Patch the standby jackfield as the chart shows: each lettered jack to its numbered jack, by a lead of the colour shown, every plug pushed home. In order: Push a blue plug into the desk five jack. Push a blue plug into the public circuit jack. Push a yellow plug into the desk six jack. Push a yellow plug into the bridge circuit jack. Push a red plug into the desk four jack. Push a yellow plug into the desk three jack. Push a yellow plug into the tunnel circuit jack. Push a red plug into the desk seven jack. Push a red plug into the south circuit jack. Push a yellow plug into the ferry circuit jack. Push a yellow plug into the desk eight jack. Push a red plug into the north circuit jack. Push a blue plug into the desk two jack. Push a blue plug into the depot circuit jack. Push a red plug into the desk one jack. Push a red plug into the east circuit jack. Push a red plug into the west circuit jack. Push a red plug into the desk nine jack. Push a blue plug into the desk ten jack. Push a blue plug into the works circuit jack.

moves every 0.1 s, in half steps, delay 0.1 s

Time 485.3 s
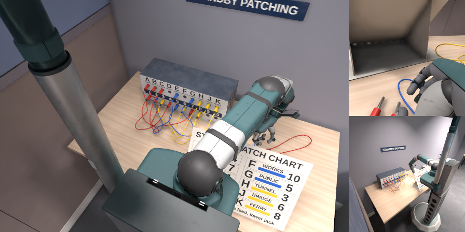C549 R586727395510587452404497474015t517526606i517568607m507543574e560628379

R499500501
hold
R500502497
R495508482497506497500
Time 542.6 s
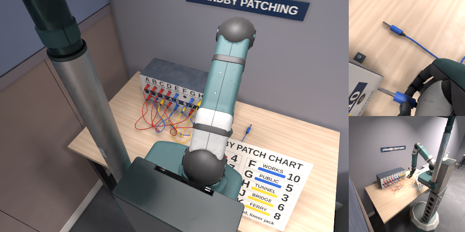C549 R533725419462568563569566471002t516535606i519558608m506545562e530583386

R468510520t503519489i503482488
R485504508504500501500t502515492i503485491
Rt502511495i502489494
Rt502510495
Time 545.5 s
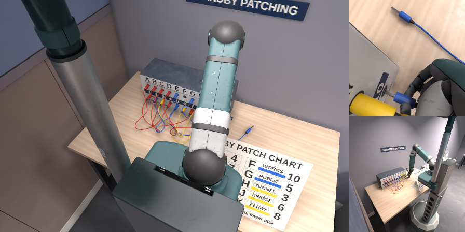C549 R530728430467563570560572464002t516535605i519558608m506545563e525588391

R508498526507502498500
R510498531507502498500
R513498536506502500500
R512498538506502500500
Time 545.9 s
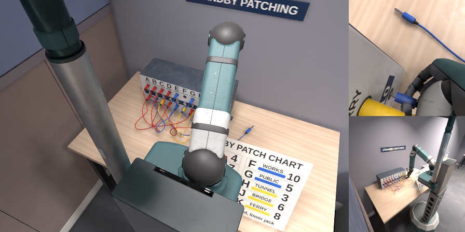C549 R531728432469560574559573466002t515535605i518558608m506545563e525589392

R507496528
hold
hold
R504496520t505518490i504481488m500500501
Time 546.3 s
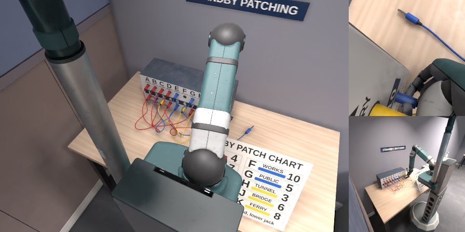C549 R532728434470558575559574467001t514536605i518559608m506545563e526590393

R499496513t504508497i502491494m500499505
R496496507t503495500i500504498m500500506
R494496503t502491502i499509500m500498508
R496498502t502490502i499509500m500498505
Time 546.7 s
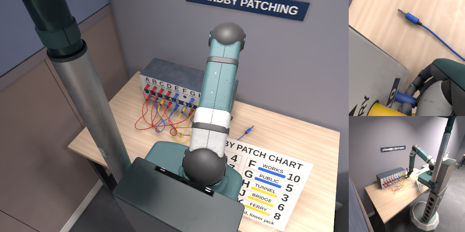C549 R532727434470557576559574468004t516534605i518561607m506545568e525589393

R499498499497498500500t502491502i499508501m500500502
R505488486497500500500t502493501i500502500m500500503
R515474468497504500500m500500503
R527462446491502498500t501497500i500498500m500500503
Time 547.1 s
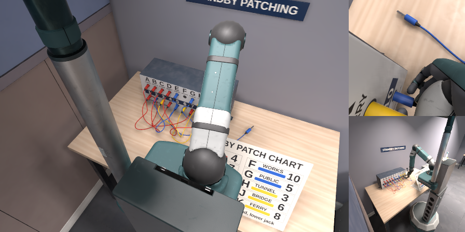C549 R532726432470558576559574467017t518524607i517569608m506543572e525588392

R540458434486498495500t500499500
R563472441485494492500
R583490453488492489500t500501500
R580502465491492489500t500502499
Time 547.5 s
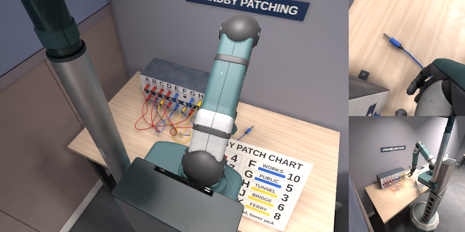C549 R543719420471565570563568463018t518523607i517568608m506543574e531579383

R565506475492492490500t500503499
R539506487
hold
R506500497t499501500
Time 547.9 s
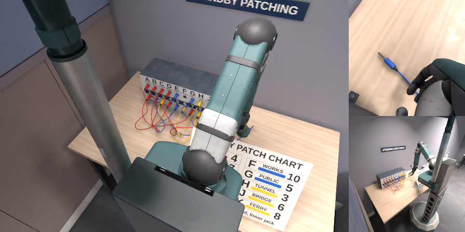C549 R554720415471570566568563463015t518526606i517568608m506544574e539579378

hold
R501500499
hold
R504502501500494497500
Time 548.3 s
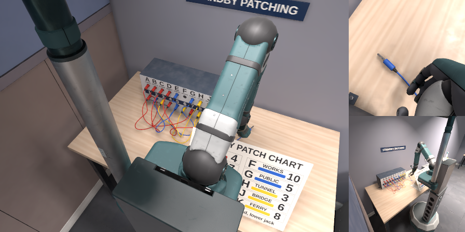C549 R554720415472570566568563463014t517527606i517568608m506544574e540580378

R513504506500482492500
R525508511499468483500
R536510517499454475500
R544512520497446468500
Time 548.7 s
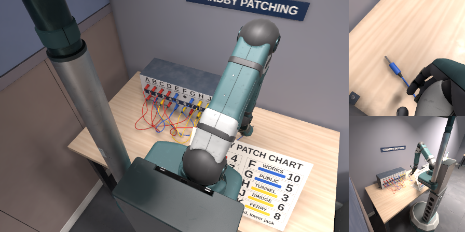C549 R558722417467573560579556475014t517527606i517568608m506544574e542581378

R545514522495444466500
R544514520494444465500
R544514520492444464500
R545514519491444462500
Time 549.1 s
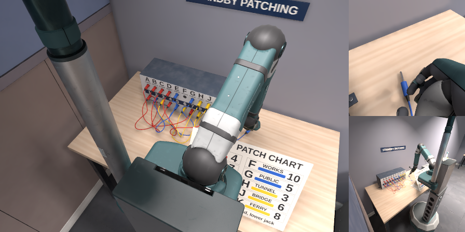C549 R567725421466584542594533510014t517527606i517568608m506544574e547586379

R542512519489446461500
R541512521488446460500
R541512521488448460500
R539512519486450458500
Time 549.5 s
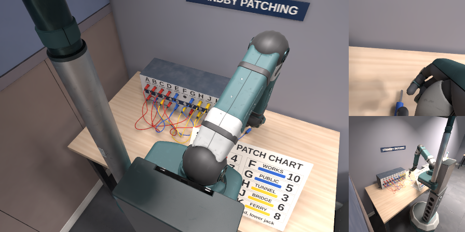C549 R576728425479595523588508547014t517527606i517568608m506544574e551590380

R539512519486450458500
R532510515487458464500
R523508513490468472500
R515506508493480483500
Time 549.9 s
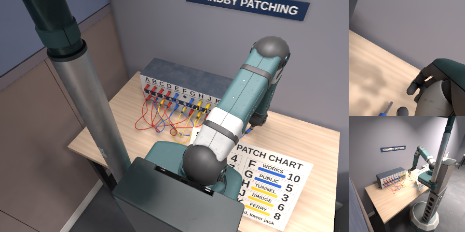C549 R585731428501600509568492573014t517527606i517568608m506544574e553595382

hold
hold
R500498500500500500500
hold
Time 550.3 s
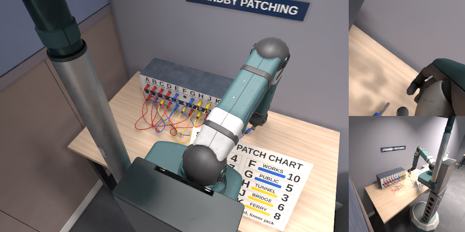C549 R586732428506600507563491577014t517527606i517568608m506544574e554597382

Rt501504500i501495500
hold
Ri501495500
Rt500503500i500495500
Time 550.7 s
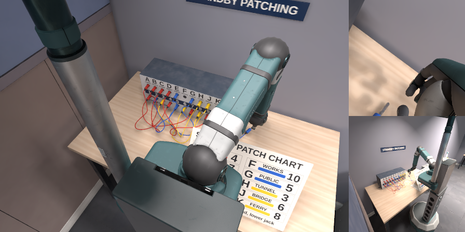C549 R586731428506600507563491577009t518530606i518564608m506544574e554596382

Ri500495500
Rt499498500i500495500
Rt500496500i501495500
Rt500496500i501495500
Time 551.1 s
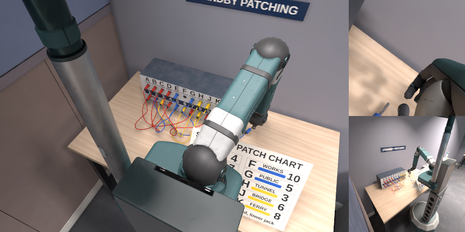C549 R586731428506600507563491577005t517531606i518558608m506544574e554596382

Ri501495500
Ri500495500
Rt500506498i500496497m500500499
Rt500504500i500498500m499500500
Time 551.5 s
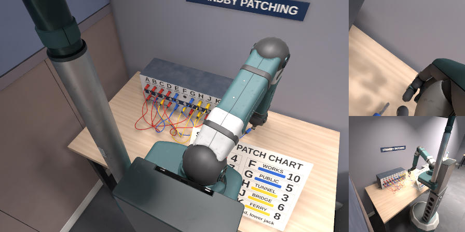C549 R586731428506600507563491577005t517528606i519552608m506544574e554596382

Rt500504500i500499500
Rt500504501m500500501
Rt500504500
Rt500505500
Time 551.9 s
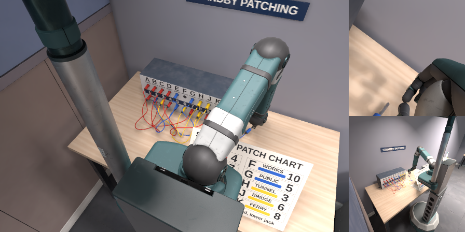C549 R586731428506600507563491577000t518534606i519551608m506543574e554596382

Rt500505500
Rt500505500
Rt500504500
Rt500505500
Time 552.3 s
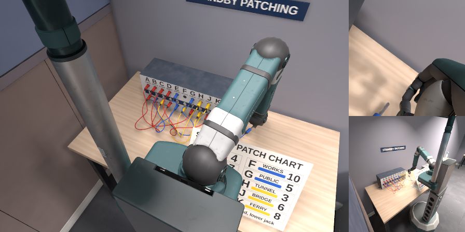C549 R586731428506600507563491577000t518539606i519552608m506543574e554596382

R500508500t500502499i500497499m500500499
R500524500i501497498m500500497
R501534501
R501534501m500500497
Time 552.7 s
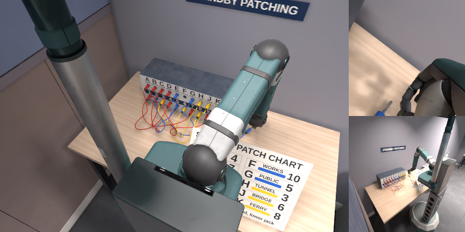C549 R586735428506600507563491577000t517540607i519551608m507543573e555598383

R500532500t501502499m500500497
R500526500i500498499m500500497
R500518500
hold
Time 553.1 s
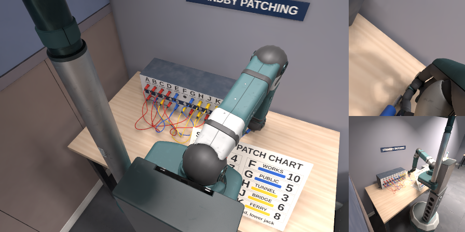C549 R586741429506600507563491577000t518540606i520551608m507543569e556605385

R494500503501498499500t500502499
R482500511501496499500
R470500519500492500500
R466500520500492500500
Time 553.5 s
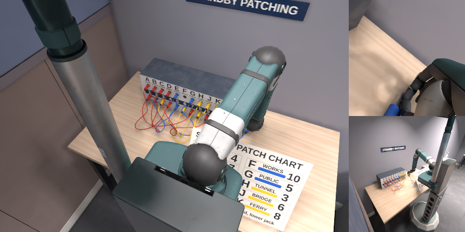C549 R584742430506600508561490579000t518540606i519551608m507543569e556606386

R464500522500492500500
R464500522500490500500t502510494i502491494
R466500523500490500500t503517489i504484489m500501499
R464498522500492500500t504521485i505481485m500500497
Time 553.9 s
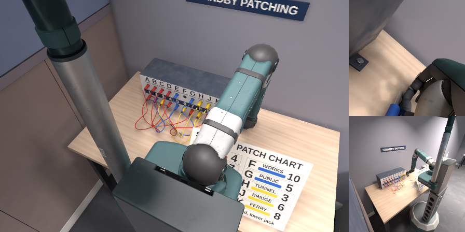C549 R577742435506600508555490583000t518540606i519550607m507543569e551606389

R463500523500492500500
R463500523500492500500m500500497
R463500523500492500500t503521485m500500497
R464498522500490500500t503519486i504484487m500500497
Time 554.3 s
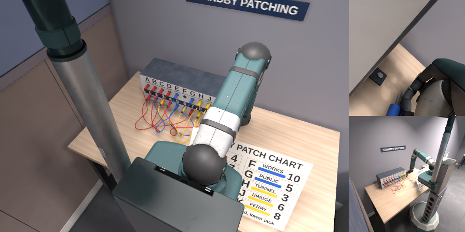C549 R569741439505600508550490586000t518540606i519550607m507544565e547606392

R470484519500492500500t502515489i503487490m500500497
R482458511t502511492i503491493m500501497
R490444505t501506495i502495496
R496444502t500502498i501499499m500501497
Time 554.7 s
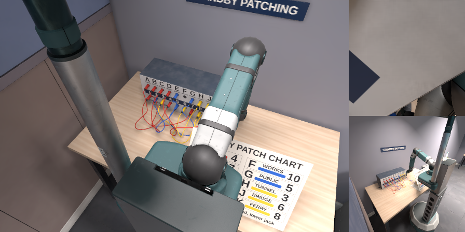C549 R564736443505599509546490588000t518540606i519550607m507544561e543602393

R497462500t500499499i500501500m500501500
R500482500i498502501m500500503
Ri499501500m500499505
Rm500499505
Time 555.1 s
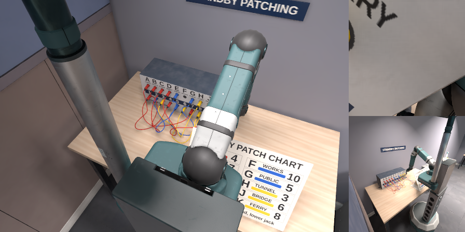C549 R564729443504599509546490588000t518539605i520552607m507545562e541595390

Rt501508495i500493495m500499505
R500498497503504503500t501506497i501495496
R502494491507512507500t499494502i499509501m500500505
R505486483513522512500t497482502i497523502m500500502
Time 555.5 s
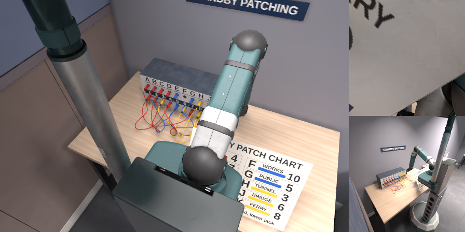C549 R564729442503599510548489587000t518540605i520551606m507544568e541594390

R507480474521532519500t497477502i496524502m499500506
R510478468527540524500t499482501i497520500
R514482467530544527500t500489500i498509500
R514490470533544527500t501496500
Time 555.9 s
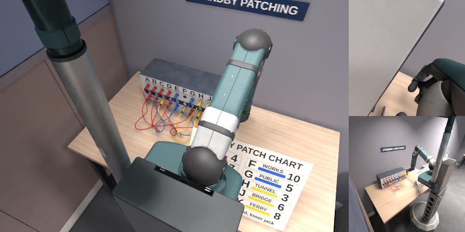C549 R565724437493596527570485570026t515519607i517576608m506543573e543592387

R515502471533544529500
R516512474533542529500i500499500
R517520478531538528500t500501500
R515522481527532524500
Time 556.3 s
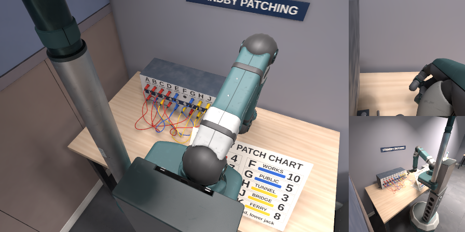C549 R568725432486584553591489541030t516516607i516578608m506544574e547596387

R512518487521524519500
R507510493513514512500
R504504496506506505500
hold
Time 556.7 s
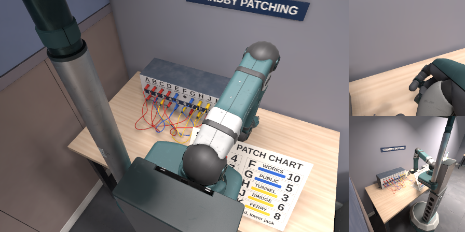C549 R569727431485574565597497525029t516517607i516577608m506544574e551603388

hold
hold
R486510509500496500500
R470522516500492500500
R456534522500488500500
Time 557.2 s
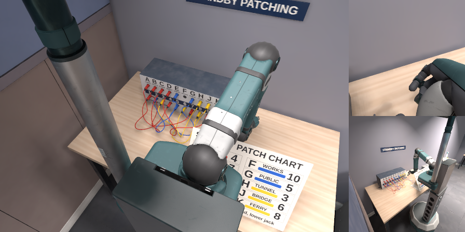C549 R569728431485574565597497526029t516517607i516577608m506544574e551604389

R450540525500486500500
R463542518500490500500
R478538510500494500500
R490532505
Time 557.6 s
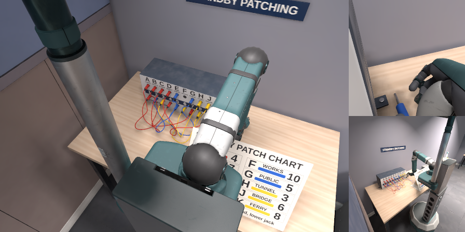C549 R560736436480574564594497534029t516517607i516577608m506544574e547612395

R497526500
R500516500
hold
hold
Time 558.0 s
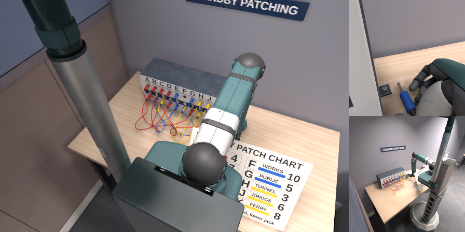C549 R558741436479574564594497535028t517517607i516577608m506544574e547618396

hold
Rt499504500i501495500
hold
Rt500504500i501495500
Ri500495500
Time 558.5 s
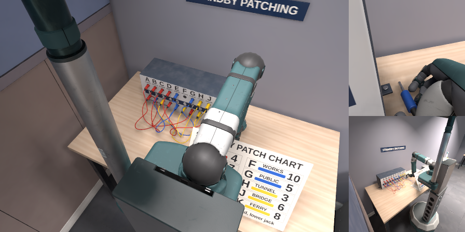C549 R558741436479574563594497535024t517519606i517574608m506544574e546617397

Ri500495500
Ri500495500
Rt499498500i501495500
Ri501495500
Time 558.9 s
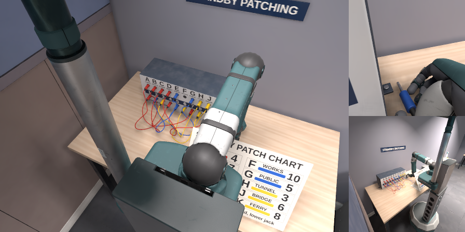C549 R557741436478574563594497535020t517521606i517568608m506544574e546617397

Ri501495499
Ri500495500
Ri500499500
Rt501500500i500498499m500500499
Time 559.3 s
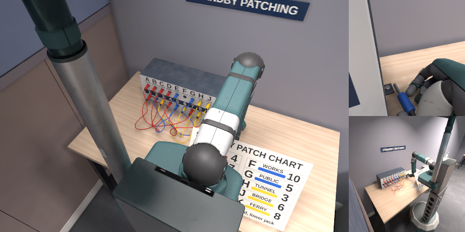C549 R557741437478574563593497536017t515521606i518563608m506544574e546617397

Rt502503500i501496498m501500497
Rt503503500
Rt503503500i501495498m500500497
Rt503504500i501496499m500500497
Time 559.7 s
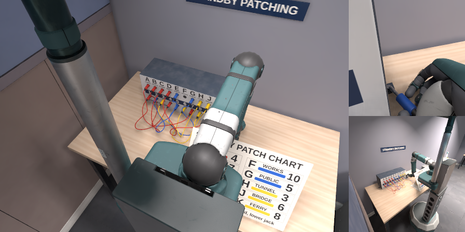C549 R556741436478574563593497536013t514524605i519560607m506543572e546617397

Ri500496499m500500497
Rt502504500m500500497
Rt501503500i500496499m500500497
Rm500500497
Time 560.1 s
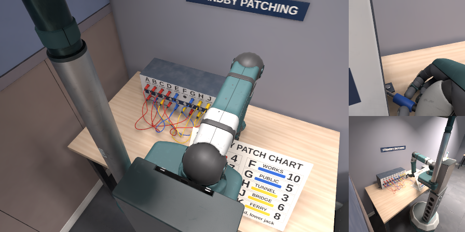C549 R557742437478574563593497536008t517528605i519556606m507543568e546618397

Rt499503500i501495499m500500497
Rm500500497
Ri501495498m500501498
Rt498502499i501494497
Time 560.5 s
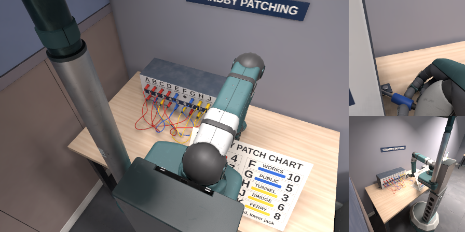C549 R558742436479574564594497535005t518530606i519556607m506544564e547618397

Rm500501499
Rt498506497i502491495m500500501
Rt499513494i503485490
R501494496t500519491i504480485m500500501
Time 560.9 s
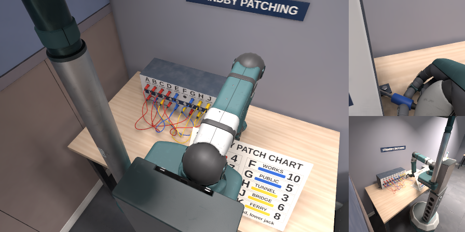C549 R558742436479574564594497535005t518530606i519556608m506545563e547618396

R504476490497504503500i504478483
R505456480492506509500t502518490i505475482m500501499
R503438470488510516500t502515491i505477484m500501498
R498432460484516523500t502511494i504481487
